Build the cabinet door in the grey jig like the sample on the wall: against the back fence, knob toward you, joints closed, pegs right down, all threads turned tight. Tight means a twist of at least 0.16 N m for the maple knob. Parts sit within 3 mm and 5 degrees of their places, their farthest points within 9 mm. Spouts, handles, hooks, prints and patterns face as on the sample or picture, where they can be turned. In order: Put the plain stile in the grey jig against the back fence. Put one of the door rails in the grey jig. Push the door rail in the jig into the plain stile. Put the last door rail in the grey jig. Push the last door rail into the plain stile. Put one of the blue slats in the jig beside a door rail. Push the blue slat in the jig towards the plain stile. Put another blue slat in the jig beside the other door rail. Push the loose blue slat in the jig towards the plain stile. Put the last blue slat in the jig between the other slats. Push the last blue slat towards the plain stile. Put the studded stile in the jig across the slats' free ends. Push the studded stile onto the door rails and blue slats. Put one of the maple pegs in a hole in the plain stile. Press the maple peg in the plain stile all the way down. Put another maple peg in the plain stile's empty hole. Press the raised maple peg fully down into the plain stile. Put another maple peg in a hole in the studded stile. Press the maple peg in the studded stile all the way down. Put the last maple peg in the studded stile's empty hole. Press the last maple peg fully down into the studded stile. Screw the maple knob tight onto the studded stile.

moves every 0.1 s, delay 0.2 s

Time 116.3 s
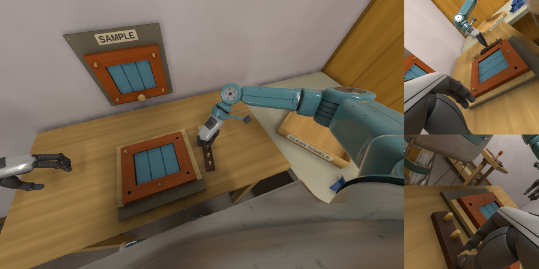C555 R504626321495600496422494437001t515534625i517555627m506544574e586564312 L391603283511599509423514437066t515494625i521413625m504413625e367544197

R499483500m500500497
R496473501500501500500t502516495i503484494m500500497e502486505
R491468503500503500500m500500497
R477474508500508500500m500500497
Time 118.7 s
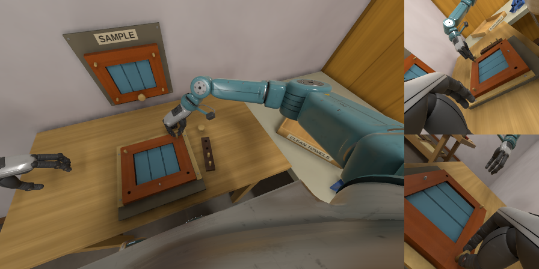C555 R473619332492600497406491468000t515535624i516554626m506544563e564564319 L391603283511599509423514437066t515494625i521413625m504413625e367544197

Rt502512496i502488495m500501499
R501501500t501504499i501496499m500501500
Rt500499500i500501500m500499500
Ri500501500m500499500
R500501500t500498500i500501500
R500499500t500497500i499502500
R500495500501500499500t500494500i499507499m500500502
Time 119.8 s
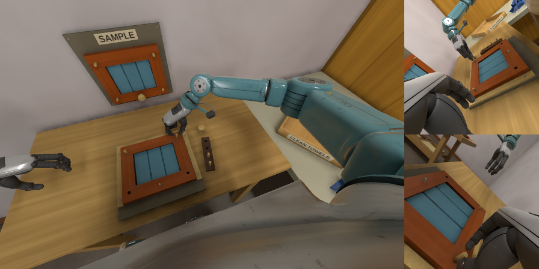C555 R473616332494600498406493468010t515528624i515563625m506542567e564562319 L391603283511599509423514437066t515494625i521413625m504413625e367544197

Rm500500502
Rt500501500m500500502
Rm500500502
Rt500503500i500497500m500501503
R500501500t500505500i500495500m500501503
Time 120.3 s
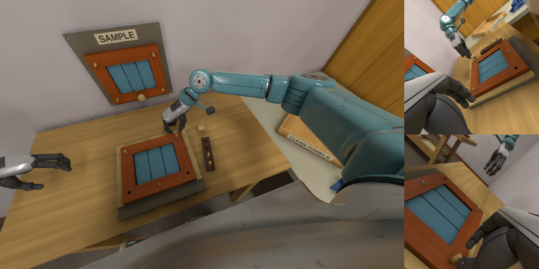C555 R473614332494600499406494468008t515530624i516564625m506543572e564561320 L391603283511599509423514437066t515494625i521413625m504413625e367544197

Ri500495500
R500501500t500505500i501495500
R500502500t500504500i501495500
Rt500504500i501495500
Rt499504500i500495500
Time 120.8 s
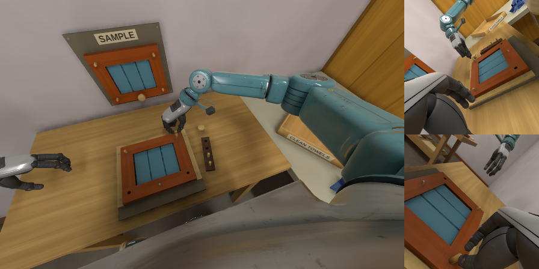C555 R473615332494600499406494468000t516536624i516557626m506544574e564561319 L391603283511599509423514437066t515494625i521413625m504413625e367544197

Rt499505500i500495500
Rt500505500
Rt501505498i501494498m500500499
R500504500t501505498i501494498m500500497
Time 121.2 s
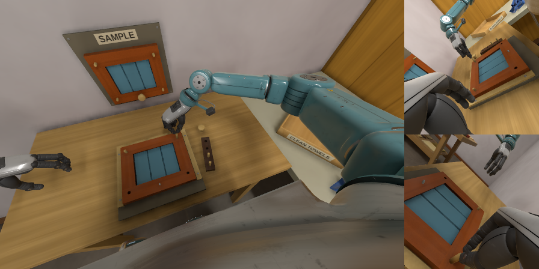C555 R473615332494600499406494468000t515540625i516552626m506544574e564561319 L391603283511599509423514437066t515494625i521413625m504413625e367544197

R500508500i501496499
R500510500t500504499i500500501m500500499
R501510500t501510498i501494498
R502515500t501511497i501492497m500500498
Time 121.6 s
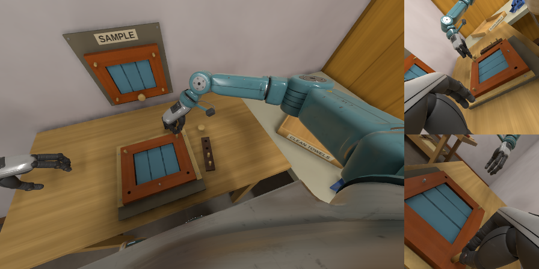C555 R473616332494600499406494468000t515539625i517550625m506544572e564562319 L391603283511599509423514437066t515494625i521413625m504413625e367544197

R503519500499500499500m500500497
R503522500m500500497
R502522500m500500498
R502518500m500500498
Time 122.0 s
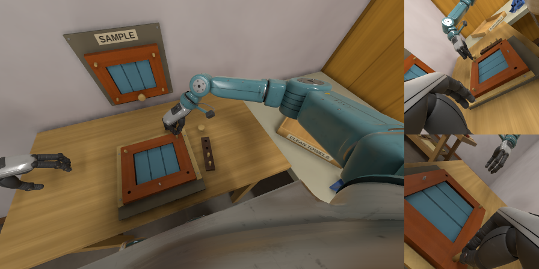C555 R473619333493600498406493468000t514539625i517549625m506544570e564564319 L391603283511599509423514437066t515494625i521413625m504413625e367544197

R503513499
hold
hold
R503505499
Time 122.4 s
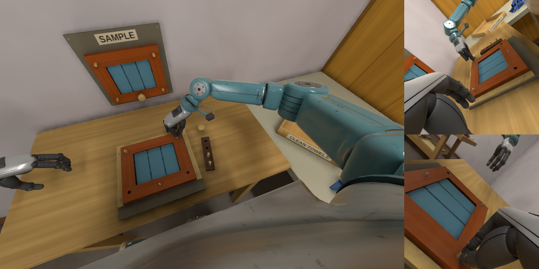C555 R473621333493600498406493468000t514539625i517549625m506544567e563565318 L391603283511599509423514437066t515494625i521413625m504413625e367544198

R503497499t501506498i500499500m500500502e502493502
R505488498500499499500t501496499i499510501m500500505
R510482494500498500500t501489499i499511500m500500506
R522487486500493500500t500488500i498516501m500500505
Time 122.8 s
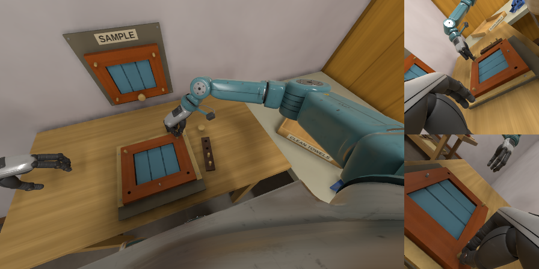C555 R475618332494600498406494467000t515538624i516553626m506543571e565563319 L391603283511599509423514437066t515494625i521413625m504413625e367544197

R535496478500488500500t500491500i499511500
R543500473500486500500
R546500472499486500500
R544500473499486499500
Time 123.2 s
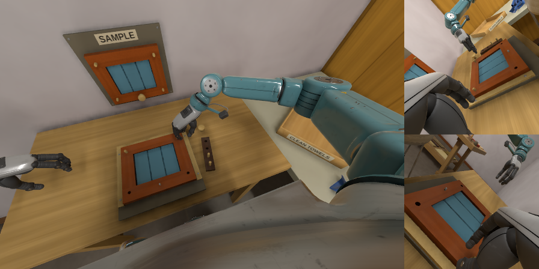C555 R490616322494600498413494452012t515528624i515566625m506544574e577561316 L391603283511599509423514437066t515494625i521413625m504413625e367544197

R539501476500487499500
R528505483499491500500e520496492
R516509490499495500500
R506507496
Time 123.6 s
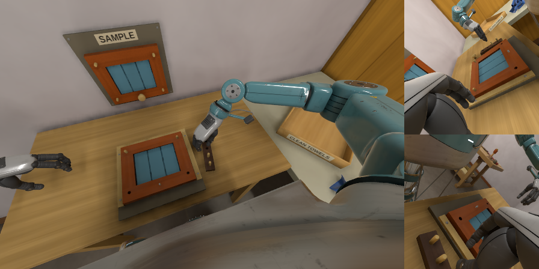C555 R504617313495600497421494439012t515527624i515566625m506544574e590560311 L391603283511599509423514437066t515494625i521413625m504413625e367544197

hold
R500501500
hold
R500501500
R500507501500499500500
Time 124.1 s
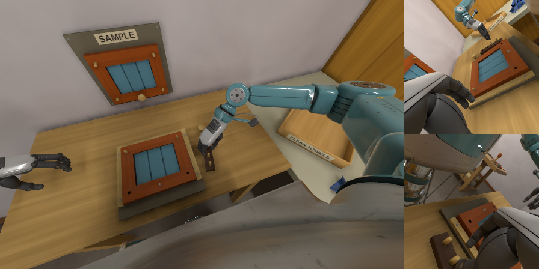C555 R505619312495600496422494438012t515527624i515566625m506544574e591560311 L391603283511599509423514437066t515494625i521413625m504413625e367544197

R500514501
R500517500
R500515500
R500509500
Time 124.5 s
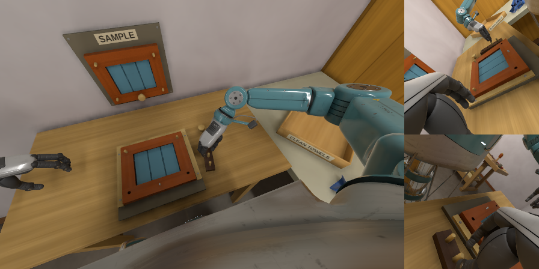C555 R505624312495600496422494437012t515527624i515566625m506544574e590562310 L391603283511599509423514437066t515494625i521413625m504413625e367544197

hold
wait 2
Rt500505500i500495500
hold
Rt500505500i500495500
